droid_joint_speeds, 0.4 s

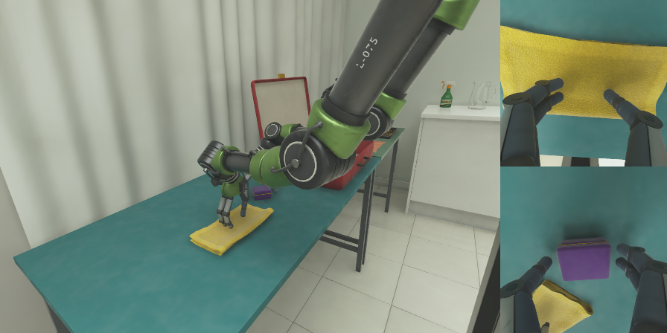R joints 4 20 64 34 -61 118, 627 -206 32, 0 0 -100, -69 -73 0, 96, tips 0 -57 146, 12 56 147, -12 56 147. L joints -14 21 63 40 -77 96, 575 27 37, 0 1 -100, -2 -100 -1, 59, tips 0 39 146, 12 -37 147, -12 -37 146. Torso joints 708. Base. Camera 86 604 473, 56 -76 -33, -82 -58 -4

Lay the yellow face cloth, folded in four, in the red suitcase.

[-0.01, 0.01, -0.02, 0.00, 0.02, 0.01, 0.24, 0.000, 0.000, 0.000, 0.000, 0.000, 0.000, 0.000, 0.000, 0.000, 0.00, 0.00, 0.00, 0.00, 0.00, 0.00, 0.53, 0.000, 0.000, 0.000, 0.000, 0.000, 0.000, 0.000, 0.000, 0.000, 0.000, 0.000, 0.000, 0.000]
